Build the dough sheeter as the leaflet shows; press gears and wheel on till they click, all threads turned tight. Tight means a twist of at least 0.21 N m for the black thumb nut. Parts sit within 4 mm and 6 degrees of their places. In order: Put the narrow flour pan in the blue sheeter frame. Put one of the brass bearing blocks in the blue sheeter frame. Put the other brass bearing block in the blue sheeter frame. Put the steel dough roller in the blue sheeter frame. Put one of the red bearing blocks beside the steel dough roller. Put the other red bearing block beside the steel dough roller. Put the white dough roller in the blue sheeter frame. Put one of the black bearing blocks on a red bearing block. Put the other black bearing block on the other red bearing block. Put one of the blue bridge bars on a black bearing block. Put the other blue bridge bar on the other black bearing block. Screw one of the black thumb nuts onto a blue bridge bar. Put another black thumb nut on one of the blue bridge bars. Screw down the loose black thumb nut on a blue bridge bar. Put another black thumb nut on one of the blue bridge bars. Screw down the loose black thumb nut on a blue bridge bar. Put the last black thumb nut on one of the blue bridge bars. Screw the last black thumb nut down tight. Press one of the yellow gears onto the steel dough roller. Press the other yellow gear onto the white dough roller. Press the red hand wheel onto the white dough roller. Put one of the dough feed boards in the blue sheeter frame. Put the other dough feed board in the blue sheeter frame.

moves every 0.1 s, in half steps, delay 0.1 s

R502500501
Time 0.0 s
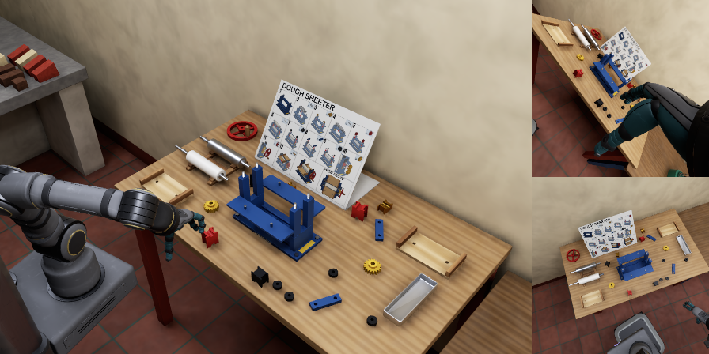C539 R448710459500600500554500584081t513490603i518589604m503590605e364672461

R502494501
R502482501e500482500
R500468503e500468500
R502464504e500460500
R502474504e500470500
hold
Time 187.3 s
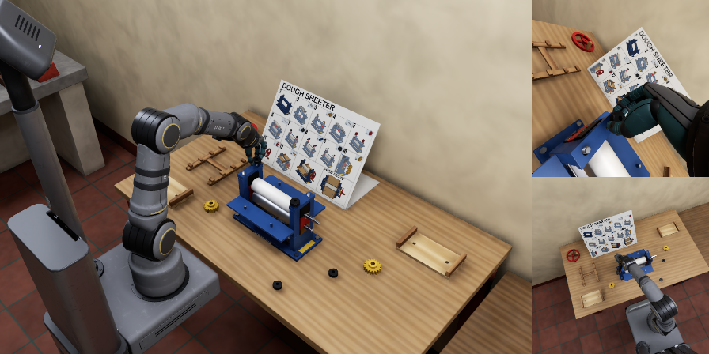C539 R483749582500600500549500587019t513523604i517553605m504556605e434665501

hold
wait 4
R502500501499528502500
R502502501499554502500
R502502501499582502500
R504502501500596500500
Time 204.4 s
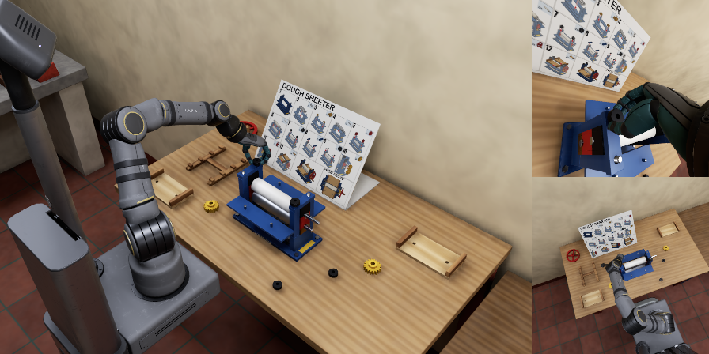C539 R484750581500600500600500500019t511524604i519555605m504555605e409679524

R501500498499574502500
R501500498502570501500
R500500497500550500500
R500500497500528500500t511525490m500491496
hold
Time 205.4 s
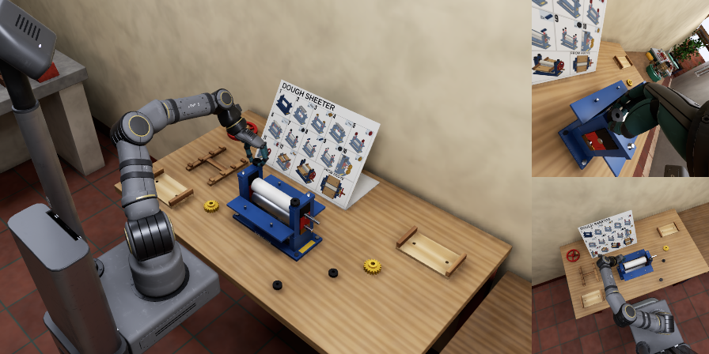C539 R484750581500600500585500448018t511524604i519555605m503555605e411690534

R501500498499568502500
R501500498499550502500
hold
Rt513526489m500492497
R498500499500504500500
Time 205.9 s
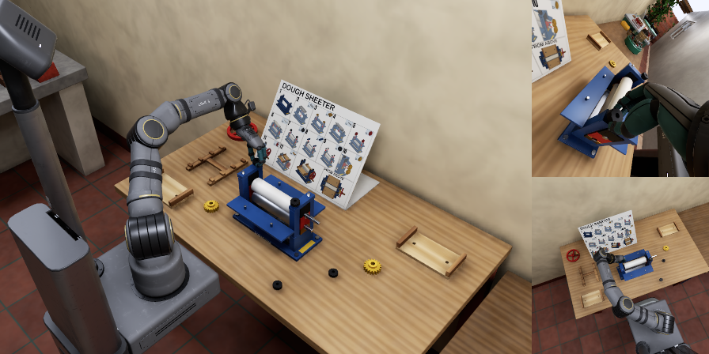C539 R484750581500600500562500421019t510524604i518556605m503555605e418696539

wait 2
R501500498
Rt508513496i499491497m500496498
R501498498t500499500i500499500m500499500
R501488498i500501500m500501500
R501470498t501499500i500502500m500502500
R508458499500500500500t501500500i499500500m500501500
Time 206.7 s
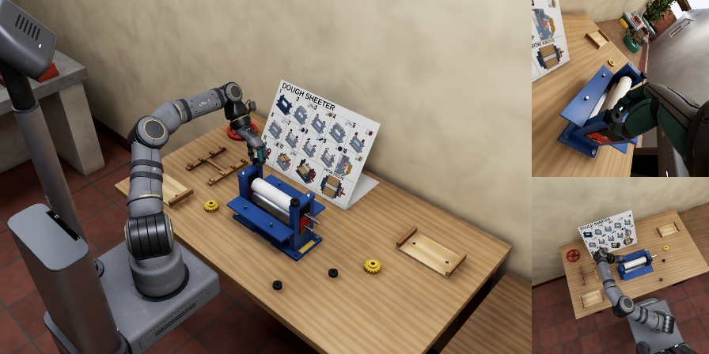C539 R484749581500600500561500421022t510522604i518558605m503556605e418696539

R522460497500496500500t501499500i500501500m500501500
R549468492500486500500t501492500i500507500m500507500
R581474486500474500500
R612472475500458500500t502493500i500505500m501506500
R633472461500444500500
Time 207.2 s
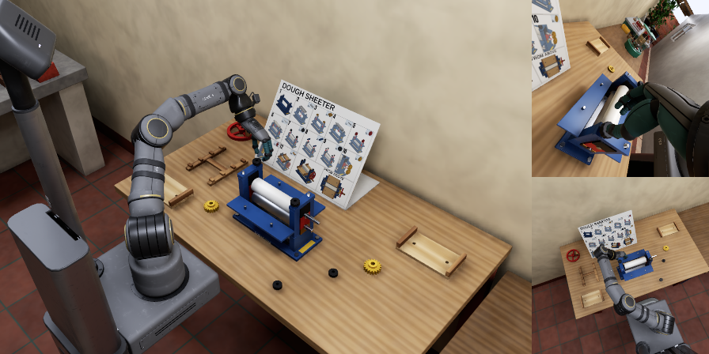C539 R493742580500600500568500427035t511516604i518564605m503563605e423693537

R641474444503432500500
R640480425503424500500m500501500
R627488408501418498500
R612496389501412498500
R587510375501410498500
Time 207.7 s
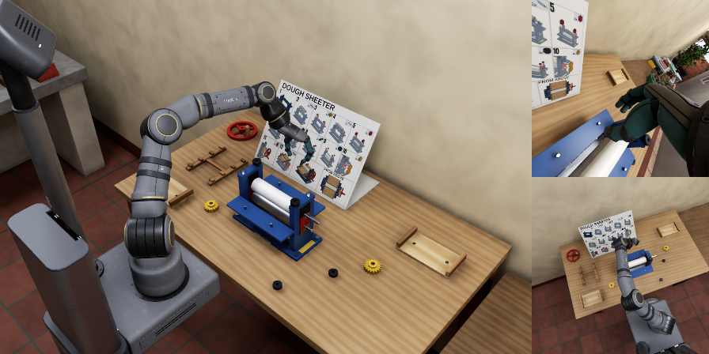C539 R521738567499600500595501469038t513514604i518565605m503565605e431680527

R560522365501408498500
R530534365501410498500
R504540372501414498500
R485544381501418498500
R471546390500420497500
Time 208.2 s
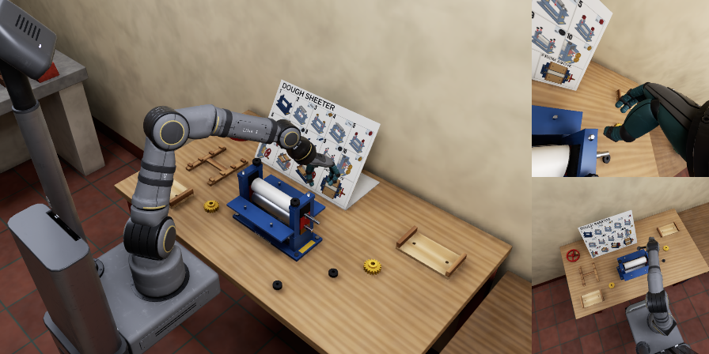C539 R530744540498600501595501532038t513514604i518565605m503565605e440666500

R462550395498422499500
R448560397498418499500
R436570399500414500500
R424580402501412498500
R417588407503414500500
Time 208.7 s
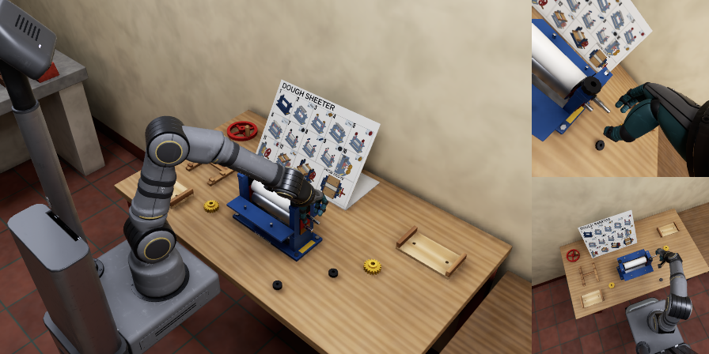C539 R520756518499600499562501579038t513514604i518565605m503565605e444664487

R411598415501418498500
R413604423500424500500
R420606439500436500500
R434604455500448500500
R456590472500464500500
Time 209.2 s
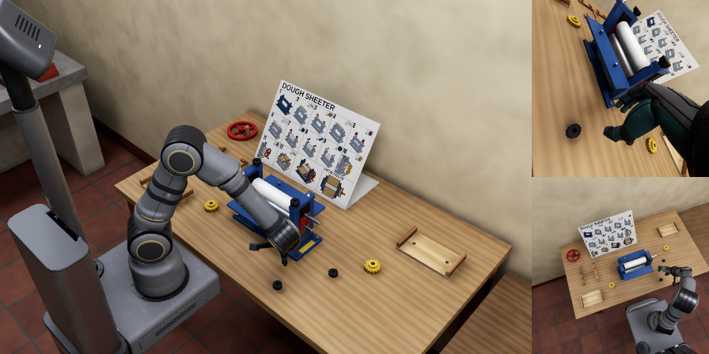C539 R502777502500600500512500599038t513514604i518565605m503565605e456670484

R475572486499478502500
R491546496
R498524499
hold
hold
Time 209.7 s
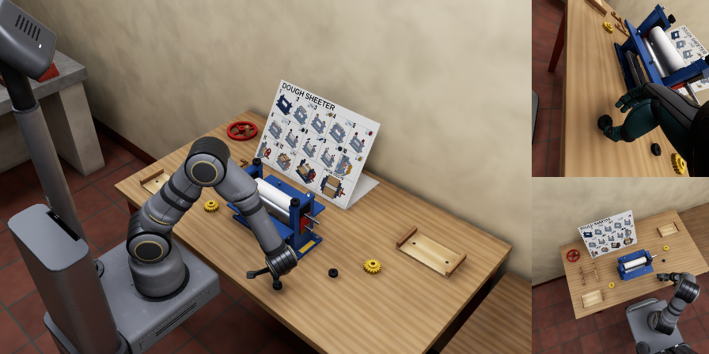C539 R498789499500600500499500600038t513514604i518565605m503565605e464675484

hold
R502518501
R500534500500498500500
R500546500
R500542500t500502500i500498500m500498500
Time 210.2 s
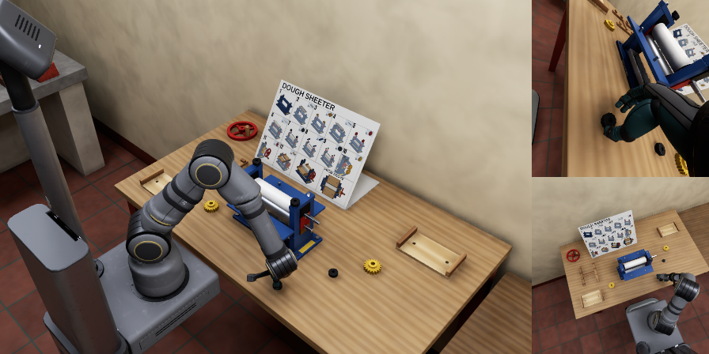C539 R498793499500600500499500600038t513514604i518565605m503565605e467677483

R500530500t500505500i500495500m500496500
Rm500496500
R500504500i500496500m500496500
Rt500503500i500496500m500496500
Rt500503500i500496500m500496500
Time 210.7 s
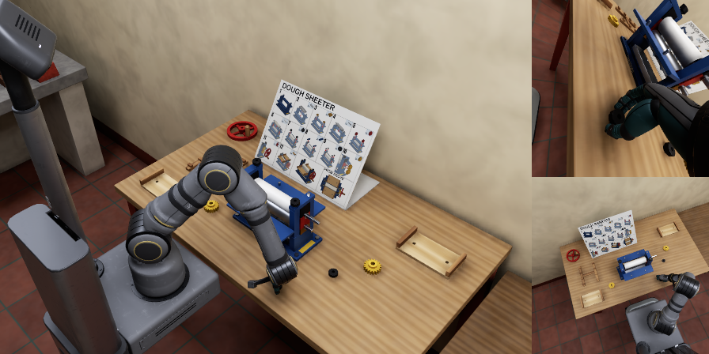C539 R498797499500600500498500600028t513519604i518559605m503560605e469680483

R502500501t500503500i500496500m500496500
Rt500503500i500496500m500496500
Rt500499500i500495500m500495500
Rt500502500i500499500m500500499
Rt500508499i499497499m500500499
Rt501514497i499495498m500499499
R500498500t501514496i499493497m500497499
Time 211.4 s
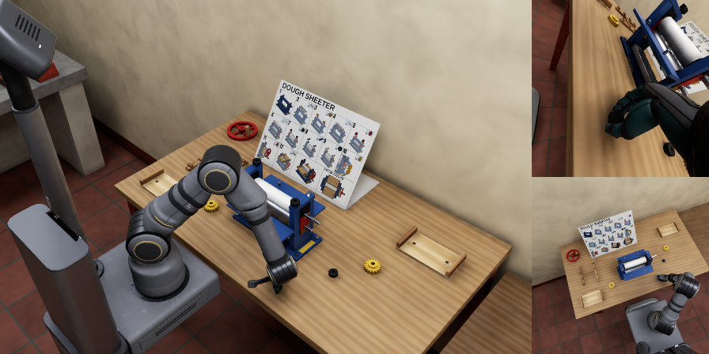C539 R498797499500600500498500600023t513521604i518555605m503556605e469680483

Rt501513496i500491497m500495499
Rt501512497
R500486500
R502464501
R497432510500492500500
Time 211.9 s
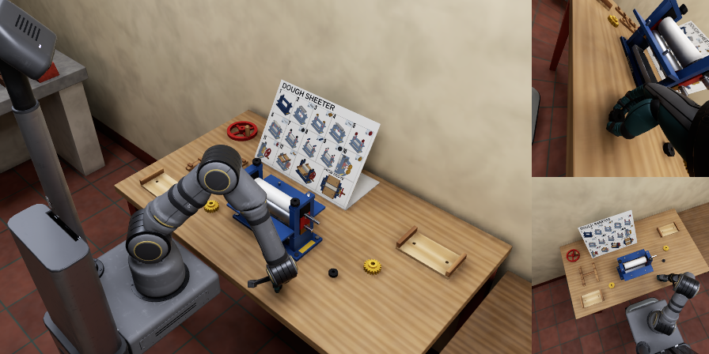C539 R498796499500600500498500600021t513522604i518555605m503556605e468678483

R488404529500480500500
R476390552500464500500
R465388576500450500500
R456394594500438500500
R452400606500430500500
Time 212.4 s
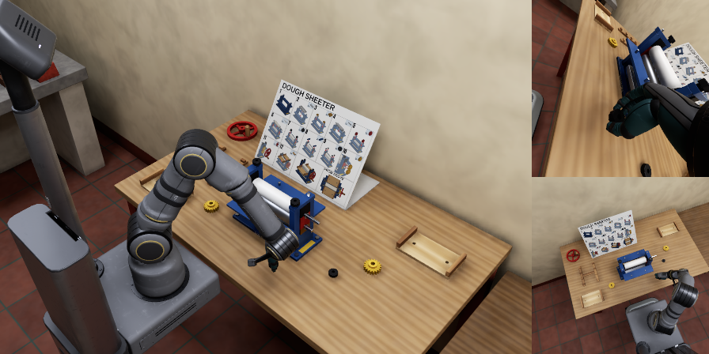C539 R494776508500600500478500597021t513522604i518555605m503556605e452668486

R450404612500426500500
R450408615502424501500
R452412619500422503500
R457416623500422503500
R460422628500424500500
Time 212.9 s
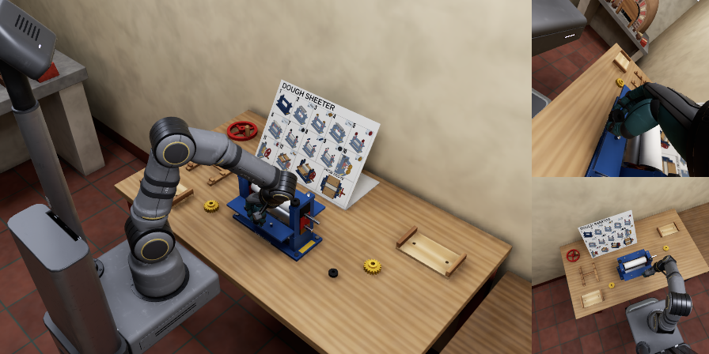C539 R483756532500600500430500572021t513522604i518555605m503555605e444665491

R464432633500428500500
R468446634502438501500
R472464632502448501500
R479480617502462501500
R483494595502476501500
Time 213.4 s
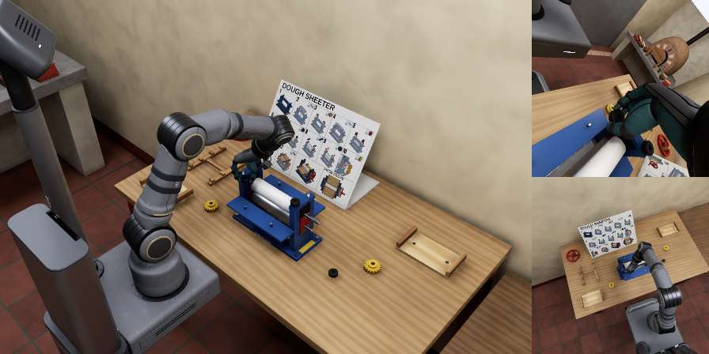C539 R476744559500600500405500532021t513522604i518555605m503555605e451671504

R490506566
R495518536
R499522514501498498500
R500516503501500498500
R500508500
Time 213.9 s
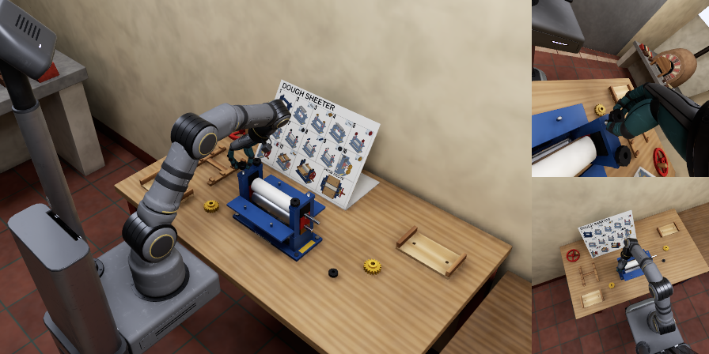C539 R474747570500600500403500524021t513522604i518555605m503555605e453675509

hold
hold
hold
R503502500
R506506499498500499500
R506508499
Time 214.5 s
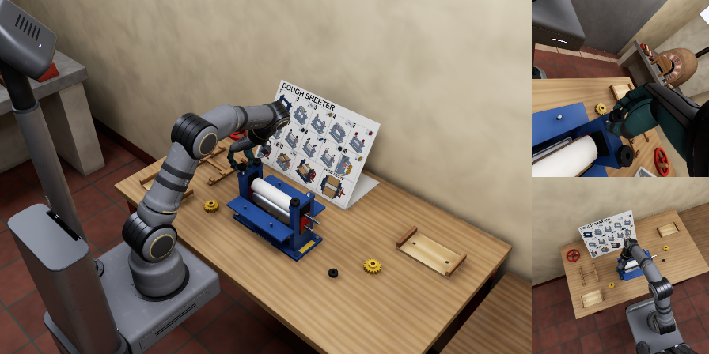C539 R474748570500600500403500525021t513522604i518555605m503555605e454676509

R504508498
R501506498
R501506498
R501506498
R501508498
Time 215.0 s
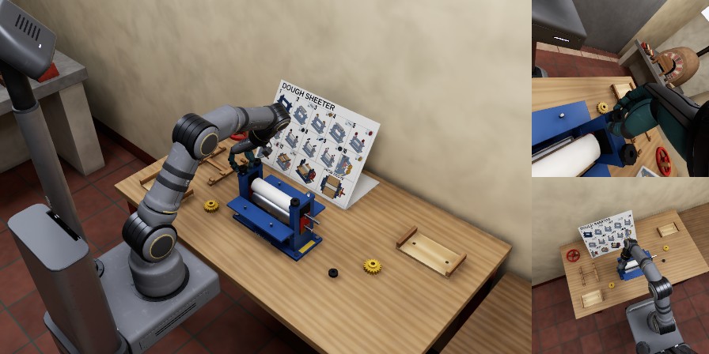C539 R474749570501600499403501525021t513522604i518555605m503556605e454676510

hold
hold
R501498498
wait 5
R500500500500534500500
R500500500500570500500
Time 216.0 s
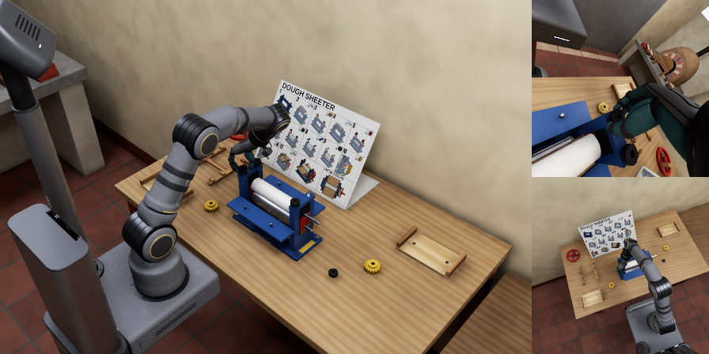C539 R474749570501600499404501527021t512522604i518555605m503555605e454676509

R500500500500598500500
R500500500500608500500
R499500502500608500500
R500500500500602500500t502510498i499494499m500497499
R500500500500574500500t501503500i500498500m500499500
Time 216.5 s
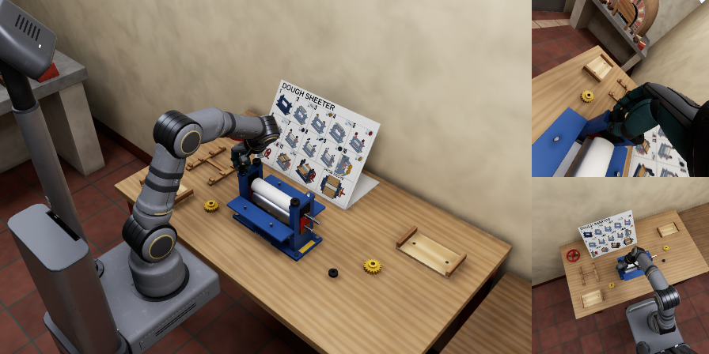C539 R474749570500600499447501585021t512522604i518555605m503555605e443667499

Rt500499500i500501500m500501500
Rt500499500i500501500m500501500
Rt500498500i500502500m500502500
Ri500502500m500502500
Rt501498500
Rt501499500m500502500
R497498500i500502500
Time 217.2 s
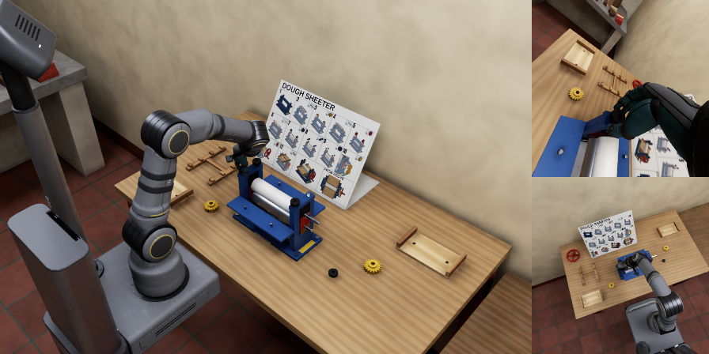C539 R474750570500600499463501593027t512519604i518558605m503559605e440665497

R477496500502498501500
R458492499502494501500
R468492483503492500500i499501500
R498494473502490501500
R547498488502488501500
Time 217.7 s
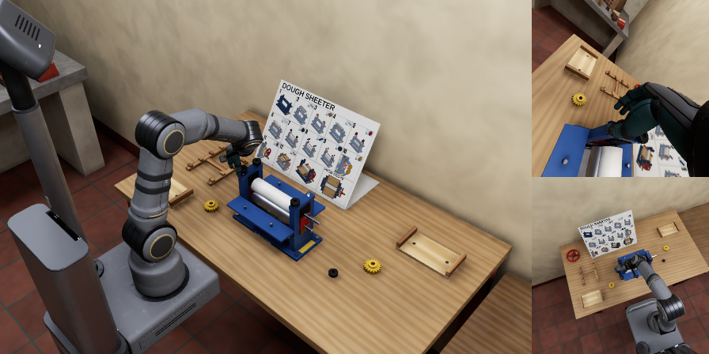C539 R469748569500600500460500591029t512518604i518560605m503560605e437664494

R578500517500486500500
R567502544500486500500
R534502548500488500500m500497499
R476500522500488500500
R434498488500488500500
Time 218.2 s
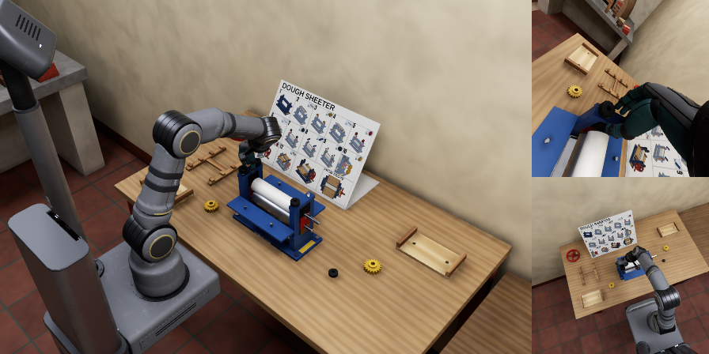C539 R478749574499600500451500587029t512518604i517560605m503560605e446668501

R433498456501488498500
R458500446500488500500
R513500470500488500500t505506500
R560500503499488502500t502502500
R571500542499488502500
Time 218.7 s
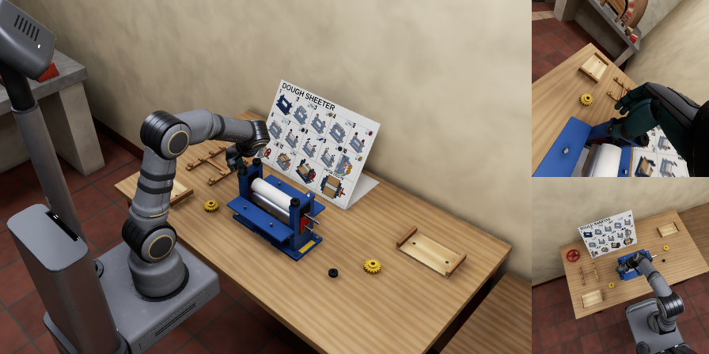C539 R472748568500600500443500582030t513519605i517560605m503562605e442666498

R552500557500488500500
R499502537500488500500
R452500501500486500500
R433498459500488500500
R449498438500488500500
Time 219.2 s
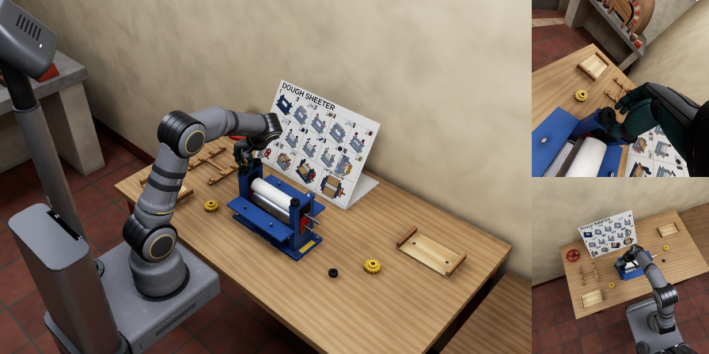C539 R473749572500600500436500577034t509514605i517560605m503560605e446668501

R492500454500488500500
R538500489500488500500t502504500
R565500534500486500500t500501500
R557502561500486500500
R517502551500488500500
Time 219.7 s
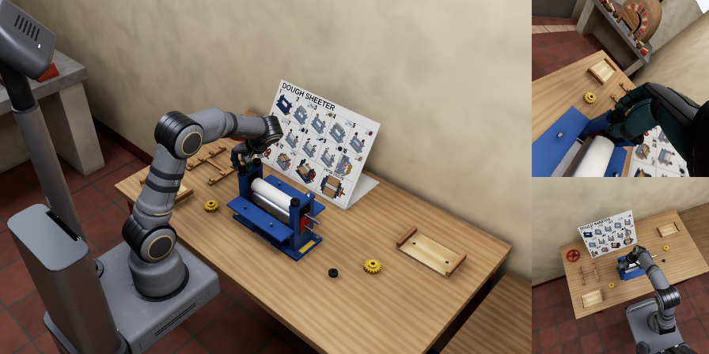C539 R477749571500600500429500570031t513519605i518563606m503561605e449670503

R473500519500488500500
R445498470500488500500
R444498438500488500500
R479500439500488500500
R517500468500488500500t505505499
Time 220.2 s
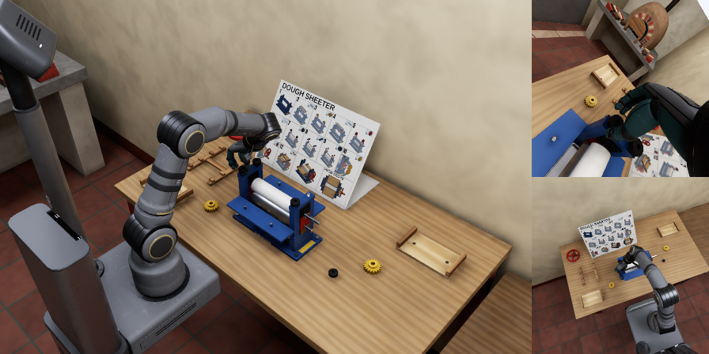C539 R470749567500600500423500564031t511516605i517560605m503560605e446668501

R551500522500488500500t502502500
R560502560499488502500
R529500565500488500500m500498500
R491502541500488500500i500498500
R455500486500488500500
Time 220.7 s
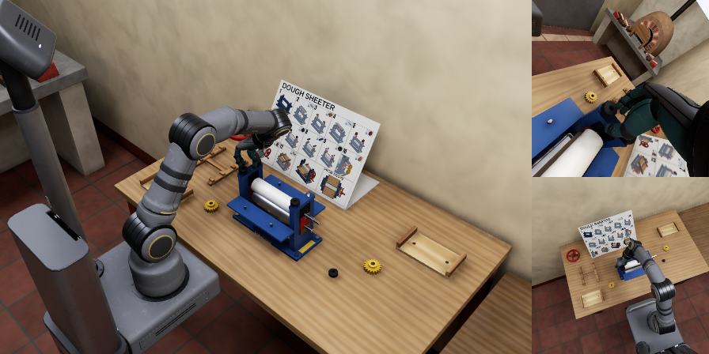C539 R477749575500600499417500556030t513518605i518561605m503560605e453674507

R446498442500488500500
R473498429500488500500
R503498447502486501500e488488486
R539500502500486500500
R552500550500486500500
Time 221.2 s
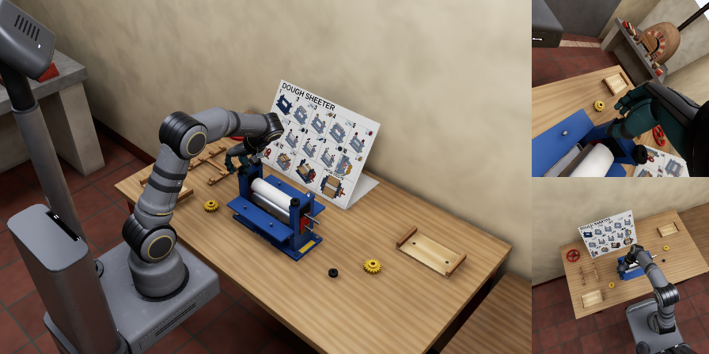C539 R473749566500600500413500548030t513518605i518560605m503560605e449671503

R533502573500488500500t500501500
R504502561500488500500
R470500510500488500500
R453498456500488500500
R469498426500488500500
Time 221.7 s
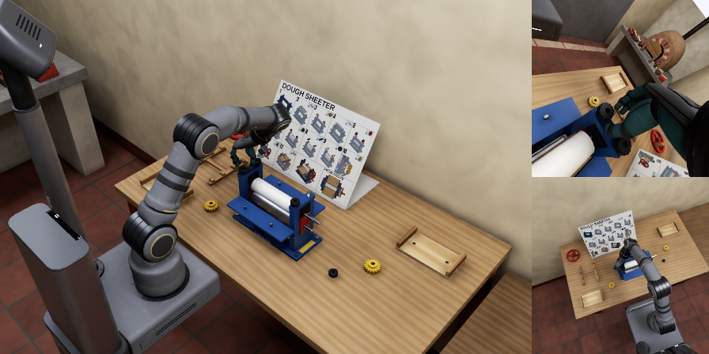C539 R473749574500600500408500540031t510517605i518560605m503560605e453675509

R496500426500488500500
R525500477500488500500
R544500531500488500500
R534500571499488502500
R512500577500488500500
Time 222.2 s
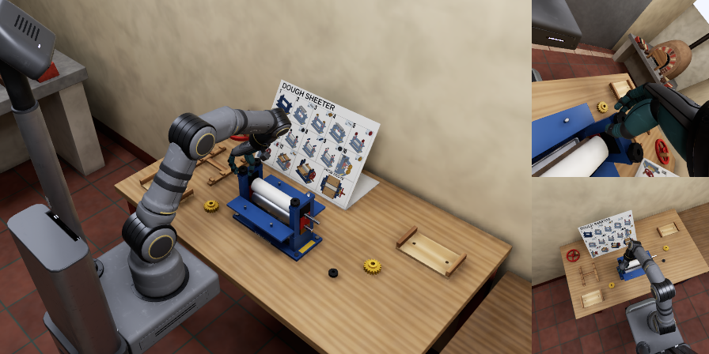C539 R476749570499600500405500532031t513519605i518562606m504562606e455676509

R489502532500488500500
R473500482500488500500
R475498461
hold
R494500488500498500500
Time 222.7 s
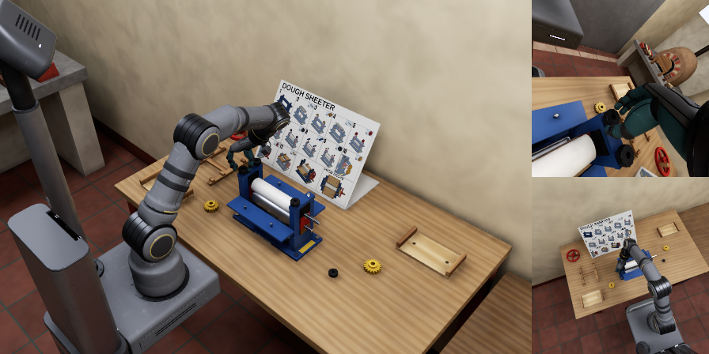C539 R473749571500600500403500525032t511516605i518560605m503560605e454676510

hold
Rt502504499
hold
R494498488t503505499
R485498466t503506499
R490498457
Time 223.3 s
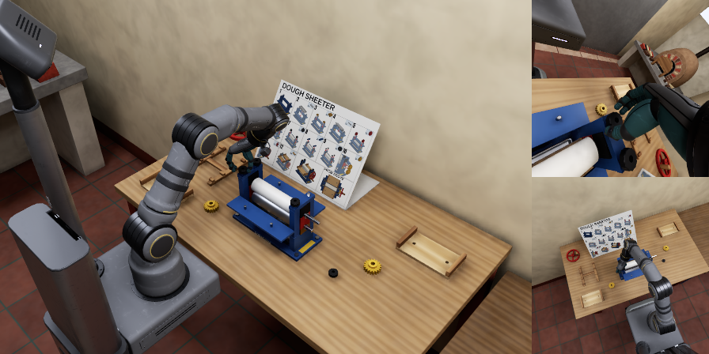C539 R472749569500600500403500524032t512516605i518560605m503560605e453675509

R512498464t503507499
R533500503t500502500
R543500553t499498501
R525500577
R497500570
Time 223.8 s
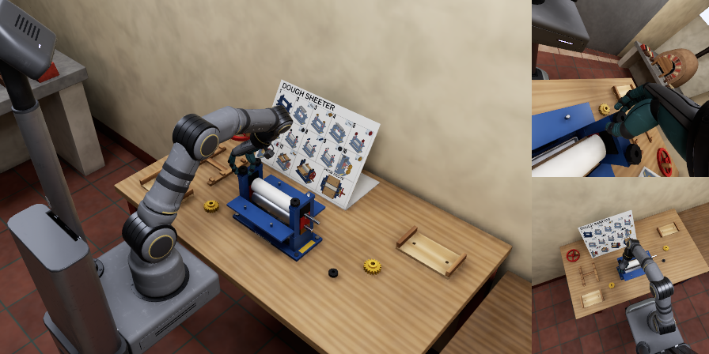C539 R476749571500600499403500524030t513519605i518563606m503562606e456678511

R475500523
R461500463
R471498425
R498498423
R520500460
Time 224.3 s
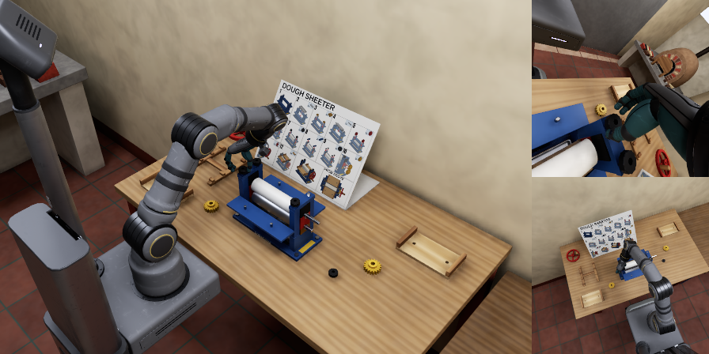C539 R472749567500600500403500524032t511515605i518560605m503560605e452674507

R540500523t503504499
R533502565t501501500
R509500580
R485500546
R463500489
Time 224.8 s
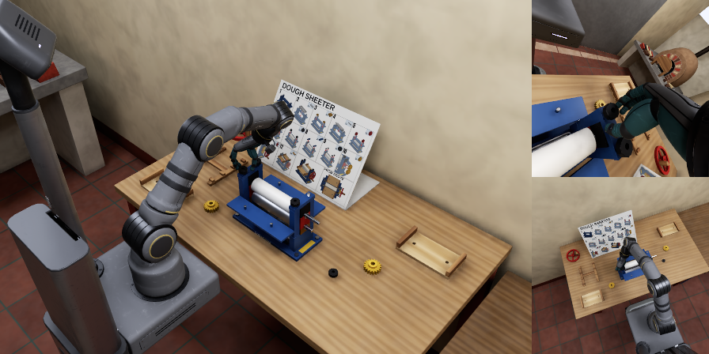C539 R475749576500600499403500524030t513518605i518561606m503560605e457680513

R465500441e462454461
R485498418
R510500440
R535498494t504507499
R539500547t501502499
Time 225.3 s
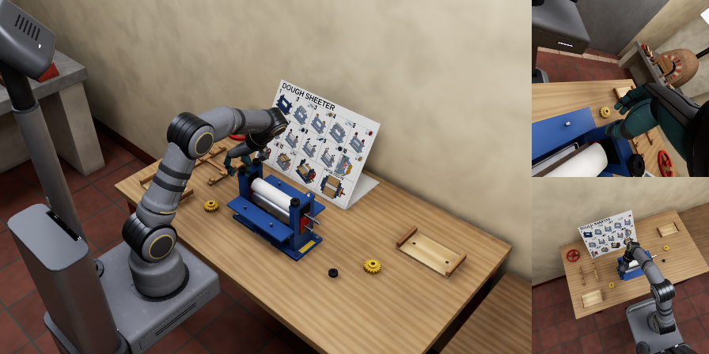C539 R473749565500600500403500524030t513518605i518560605m503560605e453674507

R524500581
R496502565
R471500518
R461500463
R472498421
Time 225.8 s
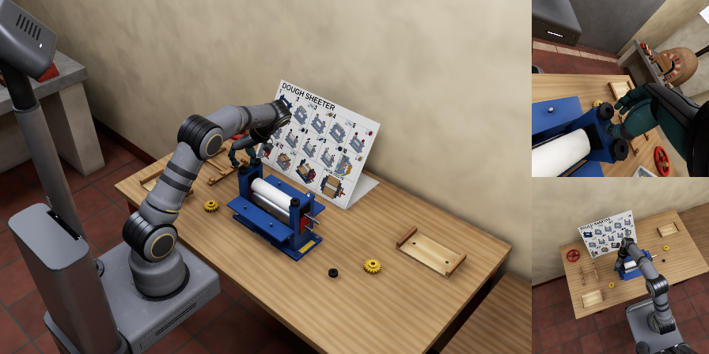C539 R473749574500600500403500524030t511517604i518560605m503560605e454677511

R500500427
R525500467t506507500
R539498525t502504500
R533500573t500501500
R509500574
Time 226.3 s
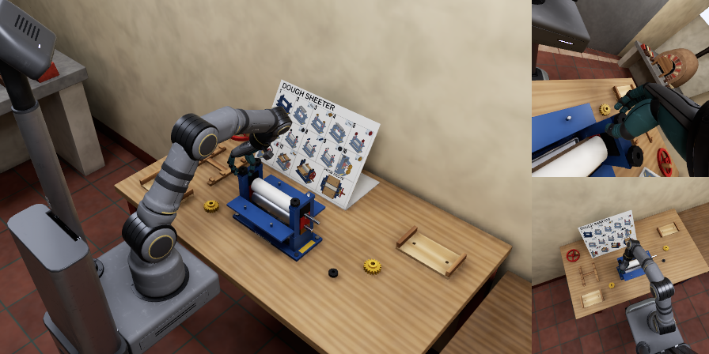C539 R476749570500600500403500524031t513519604i518561606m504563606e455677510

R480502543
R464500488
R464498432
R488498420
R515500441t506504500
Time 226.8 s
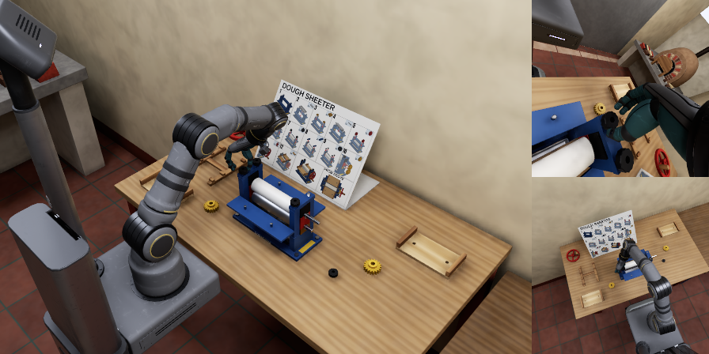C539 R472749568500600500403500524034t509513604i518560605m503560605e453674508

R532500497t505506500
R540500556t502502500
R522500577t500501500
R492500564
R469500514
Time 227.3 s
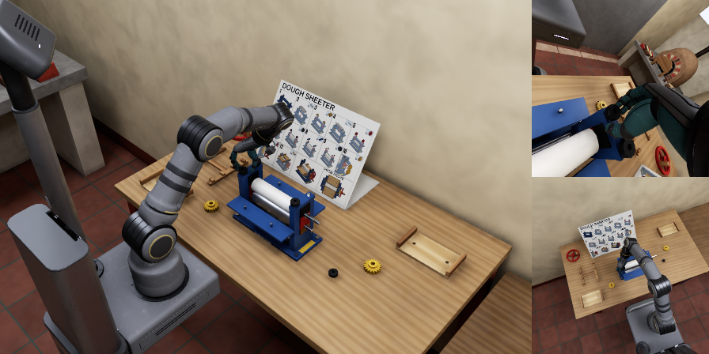C539 R476749575500600499403500524030t513519604i518561606m503561605e457680513

R460500454
R475498423
R504500425
R525500471t507507500e501498496
R541500531t503503500
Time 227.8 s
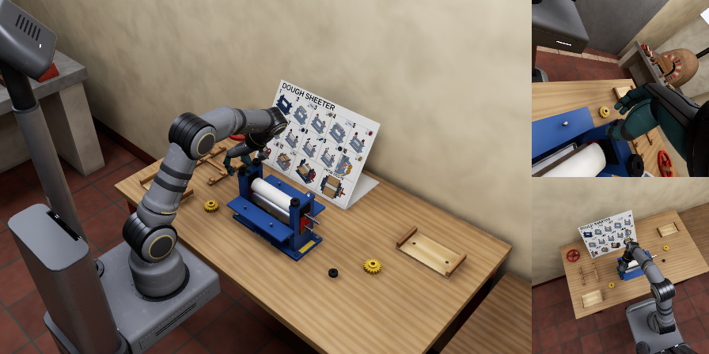C539 R473749565500600500403500525030t512518604i518560605m503560605e453674506

R531500571t501501500
R505500576
R479500537t499500500
R461500478
R467498435
